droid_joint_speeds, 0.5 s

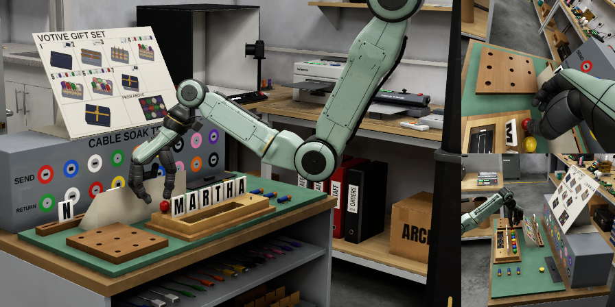R joints -12 17 102 15 -93 -27, 595 180 103, -9 -8 -99, 72 68 -12, 28, tips 20 33 149, 31 80 150, 9 80 150, -13 48 80. Torso joints 727. Base. Camera -462 1568 627, 51 -83 -24, -85 -52 1

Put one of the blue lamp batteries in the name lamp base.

[0.10, -0.07, 0.21, 0.07, -0.10, -0.15, 0.76, 0.000, 0.000, 0.000, 0.000, 0.000, 0.000, 0.000, 0.000, 0.000, 0.000, 0.000, 0.000, 0.000, 0.000, 0.000, 0.000]
